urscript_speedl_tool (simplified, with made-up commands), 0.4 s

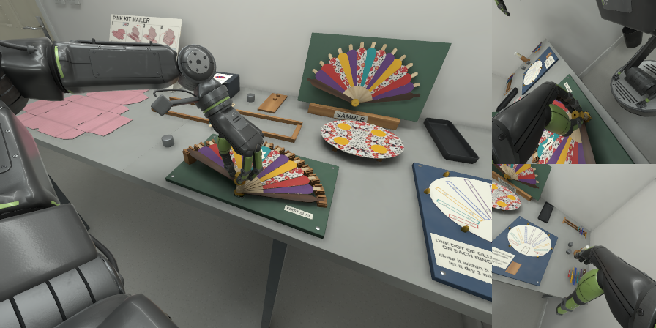R 557 89 34, 0 100 0, 58 0 82, 96, tips 15 -12 123, 21 106 124, 4 106 125, -13 107 122, -28 104 102. L -14 319 347, -1 100 0, -84 0 55, 10, tips 16 -30 124, 24 -53 125, 6 -58 126, -10 -42 56, -22 -42 51. Base. Head 35 40. Camera 1251, 0 64 77, 100 0 0

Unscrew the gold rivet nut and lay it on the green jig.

right: speedl(in_tool([0.002, -0.002, -0.001, 0.00, 0.00, 0.00]), a=5)
right: rq_move(0)
right: set_thumb([0.000, 0.000, 0.000])
right: set_index([0.000, 0.000, 0.000])
right: set_middle([0.000, 0.000, 0.000])
right: set_ring([0.000, 0.000, 0.000])
right: set_little([0.000, 0.000, 0.000])
left: speedl(in_tool([0.000, -0.002, 0.002, 0.02, 0.02, -1.97]), a=5)
left: rq_move(255)
left: set_thumb([0.000, 0.000, 0.000])
left: set_index([0.000, 0.000, 0.000])
left: set_middle([0.000, 0.000, 0.000])
left: set_ring([0.001, -0.004, -0.001])
left: set_little([0.000, 0.000, 0.000])
set_base([0.000, 0.000, 0.000])
set_head([0.00, 0.00])
